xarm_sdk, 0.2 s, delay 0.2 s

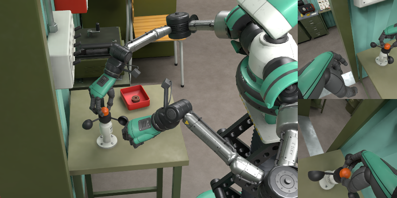R 586 -108 160, -1 -1 -100, 82 57 -1, 21, tips 15 29 124, 25 65 125, 6 65 124, -10 40 62, -21 39 56. L 487 144 249, -2 -41 -91, -100 2 1, 44, tips 15 -6 124, 15 -87 126, 6 -44 74, -10 -40 66, -21 -40 59. Base. Camera 588 1137 1176, -10 -78 -62, -99 14 0
right.set_servo_cartesian([586.4, -108.2, 160.1, -179.2, 0.1, 124.5])
right.set_gripper_position(186)
right.move_thumb(14.9, 28.6, 123.8)
right.move_index(24.9, 64.8, 125.0)
right.move_middle(6.2, 64.5, 124.4)
right.move_ring(-9.6, 39.9, 61.9)
right.move_little(-20.7, 39.3, 55.5)
left.set_servo_cartesian([486.7, 144.4, 248.6, 179.3, -24.5, -91.1])
left.set_gripper_position(394)
left.move_thumb(14.9, -5.9, 124.3)
left.move_index(15.0, -87.1, 125.5)
left.move_middle(6.0, -43.8, 73.9)
left.move_ring(-9.7, -39.8, 65.8)
left.move_little(-21.2, -39.6, 59.2)
base.move(0.0, 0.0, 0.0)

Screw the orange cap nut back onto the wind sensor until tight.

right.set_servo_cartesian([586.7, -106.8, 160.5, -179.8, 0.5, 72.1])
right.set_gripper_position(62)
right.move_thumb(17.2, 43.5, 119.8)
right.move_index(22.6, 55.9, 123.0)
right.move_middle(6.0, 57.7, 122.6)
right.move_ring(-9.5, 40.8, 57.2)
right.move_little(-20.8, 40.3, 53.0)
left.set_servo_cartesian([487.0, 144.7, 248.4, 179.3, -24.5, -91.1])
left.set_gripper_position(398)
left.move_thumb(14.8, -6.0, 124.3)
left.move_index(15.1, -87.8, 125.5)
left.move_middle(6.1, -43.8, 74.0)
left.move_little(-20.9, -39.6, 59.4)
base.move(0.1, 0.0, 0.0)
